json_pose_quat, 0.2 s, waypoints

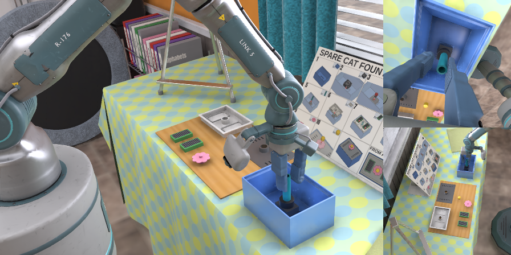R 558 -225 103, 0 1 -100, -100 4 0, 28. Camera 42 -838 726, 38 79 -49, 86 -49 -13
{"arm": {"position": [0.558, -0.225, 0.103], "rotation": [0.003, -0.693, 0.721, 0.002], "gripper": 0.028}}

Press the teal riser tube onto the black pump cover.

{"arm": {"position": [0.558, -0.226, 0.104]}}
